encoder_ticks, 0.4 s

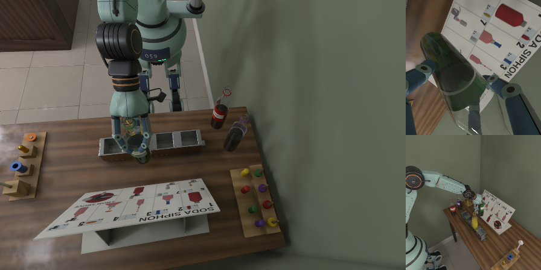R joints 6 20 99 15 14 -19, 636 -49 283, 63 -1 -78, 78 1 63, 52, tips 0 -68 145, 14 10 150, -14 10 150. Torso joints 263. Base. Camera 876 44 811, -43 15 -89, 14 99 10
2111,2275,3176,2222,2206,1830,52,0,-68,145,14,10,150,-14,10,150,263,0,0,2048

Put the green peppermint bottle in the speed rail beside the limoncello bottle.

2109,2238,3298,2738,2240,1166,37,0,-31,144,-24,-14,118,23,-14,118,264,0,0,2048
